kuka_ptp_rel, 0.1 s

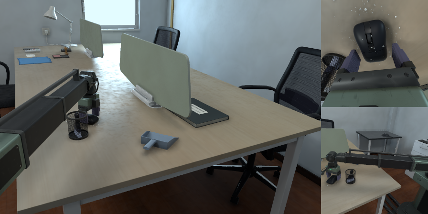R joints 31 228 222 0 -90 -73, 782 -431 779, 0 1 -100, 67 -74 0, 82. Torso joints 492. Base. Camera -364 -197 1295, 82 -43 -37, -45 -89 4

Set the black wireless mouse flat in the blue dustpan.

SET_torso({t1 2.5})
